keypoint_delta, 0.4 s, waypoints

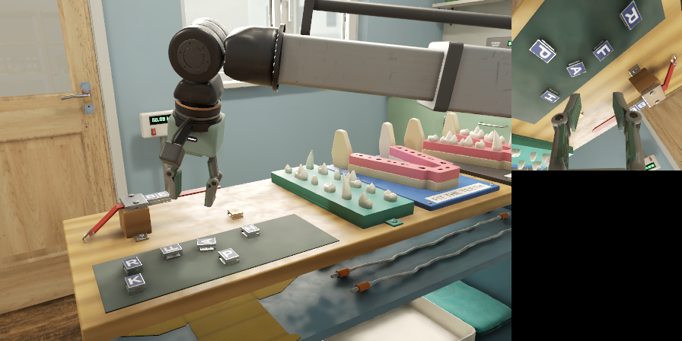R -108 211 603, -17 95 27, -97 -21 14, 44. Base. Camera 306, -1 28 96, 100 4 0

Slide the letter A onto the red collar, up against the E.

R503533466533484533530511502
